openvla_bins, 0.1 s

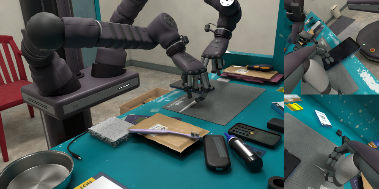R 172 5 897, 9 93 35, 69 20 -70, 19, tips 15 25 139, 24 59 141, 6 59 140, -9 32 70, -22 32 62. L 269 -68 1052, 12 90 42, 72 -37 59, 88, tips 15 9 140, 24 -92 141, 7 -96 141, -9 -32 70, -22 -31 62. Camera 1136, -7 -93 -37

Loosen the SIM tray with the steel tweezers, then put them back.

126 120 123 127 119 117 43 128 128 128 128 128 128 128 128 128 128 128 128 128 128 128 124 127 127 127 127 129 196 128 128 128 128 127 128 128 130 128 128 128 128 128 128 128
